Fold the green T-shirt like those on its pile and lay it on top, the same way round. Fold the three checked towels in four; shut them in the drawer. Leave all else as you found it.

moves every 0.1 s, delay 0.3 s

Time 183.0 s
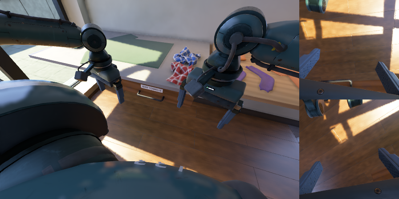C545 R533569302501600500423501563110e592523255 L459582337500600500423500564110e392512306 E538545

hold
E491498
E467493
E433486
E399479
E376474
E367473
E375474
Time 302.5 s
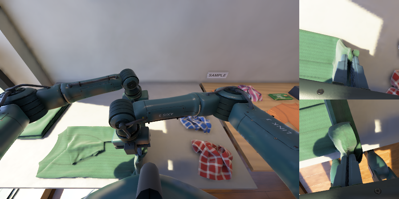C542 R486610298514599499599486498003e555558309 L487610350514597518599486498009e413555307 E500541

B500532500
B500534501
B500536501
B500537500
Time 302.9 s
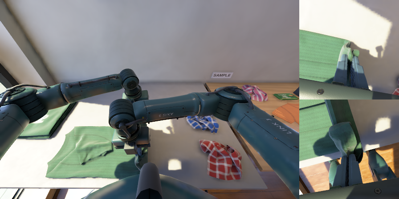C542 R486610298514599499599486498003e555558309 L487610350514597518599486498009e413555307 E500541

B500539500
B500539500
B500540500
B500540500
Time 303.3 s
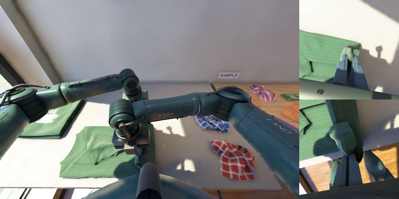C542 R486610298514599499599486498003e556558309 L487610350514597518599486498009e414555307 E500541

B500541500
B500540500
B500539500
B500538501
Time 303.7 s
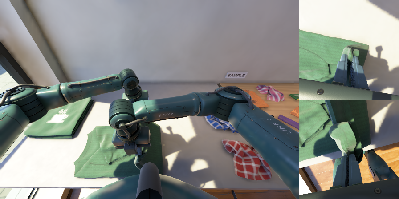C542 R486610298514599499599486498003e554558309 L487610350514597518599486498009e412555307 E500541

B500537501
B500535500
B500533500
B500531500
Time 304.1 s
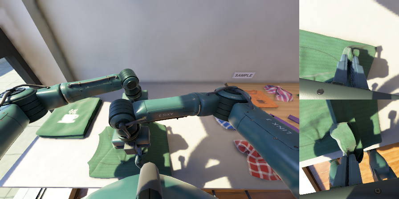C542 R486610298514599499599486498003e556558309 L487610350514597518599486498009e414555307 E500541

B500529500
B500526500
B500522500
B500519500
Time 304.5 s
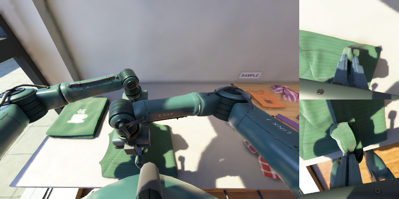C542 R486610298514599499599486498003e554558309 L487610350514597518599486498009e412555307 E500541

B500516500
B500513500
B500510500
B500506500
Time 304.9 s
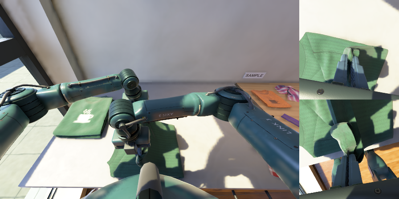C542 R486610298514599499599486498003e555558309 L487610350514597518599486498009e413555307 E500541

hold
hold
hold
hold
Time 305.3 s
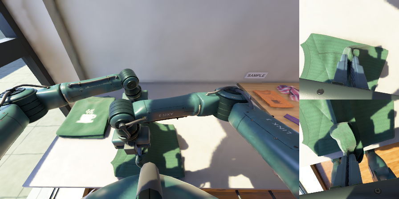C542 R486610298514599499599486498003e554558309 L488610350514597518599486498009e412555307 E500541

hold
hold
hold
R496504500500500499500 L496504500500500499500
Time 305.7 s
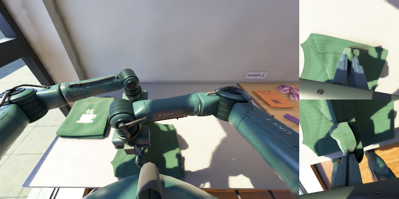C542 R486610298514599499599486498003e554558309 L487610350514597518599486498009e412555307 E500541

R492510500 L492509500500500498500
R488516500500500498500 L487516500500500496500
R485519500500500497500 L485520500500500495500
R484522500501500496500 L483522500500500495500
R484523500501500496500 L483522500500500495500
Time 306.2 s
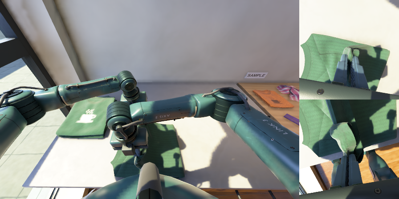C542 R484612298515599499599485498003e552558309 L485612350516597517599484498009e410556306 E500541

R485523500500500497500 L485523500500500495500
R486523500500500497500 L486523500500500494500
R486524500500500496500 L486524500500500494500
R487523500501500496500 L486523501500500493500
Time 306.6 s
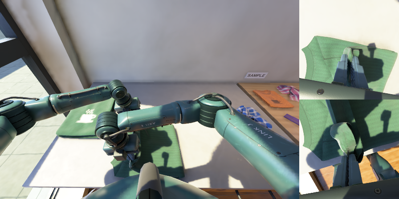C542 R477623298521598499598479498003e541563307 L478623350524596517597476498008e402563300 E500541

R488524500501500496500 L487524500500500493500
R490524500500500496500 L489524500501500493500
R491523500500500497500 L491523500501500494500
R493520500500500498500 L493520500500500495500
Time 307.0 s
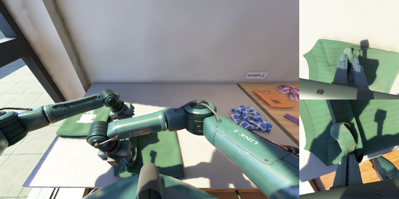C542 R471633298527596500596473498003e531567303 L472633350533593516594467498008e396568295 E500541

R496515500 L495515500500500496500
R497510500500500499500 L496511500500500497500
R498506500 L498506500
hold
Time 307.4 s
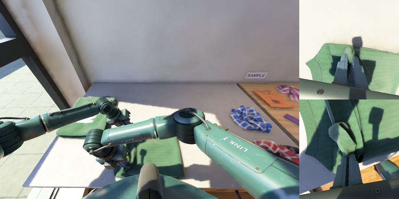C542 R468641298530595499595470498002e525571299 L469641350540590516591459498008e394572291 E500541

hold
hold
R500500500500500501510
R500500499500500502519 L500500500500500501513
R499499500500500502500 L499500500500499502500
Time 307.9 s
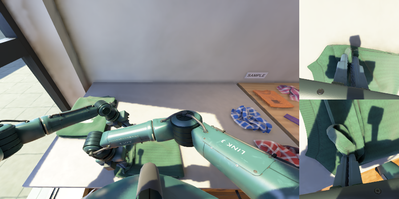C542 R468643298531595499595469498002e524571299 L469643350542589516591458498008e394573290 E500541

R497499500500500503513 L498500500500499504514
R494499500500500507500 L495500500500500507500
R491499500500500510503 L491499500500500509504
R485499500500500512500 L485499500500500512500
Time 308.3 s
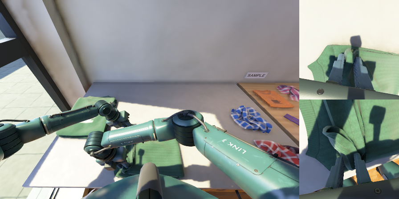C542 R467642298528596499596472498026e526571299 L469643350540590517592460499026e394573291 E500541

R479498500500500514500 L479497500500500514500e500487507
R477495500500500515500 L477495499499500515500
R479491500500500514500 L478492500499500515500
R485488500500500511500 L485489500499500512500
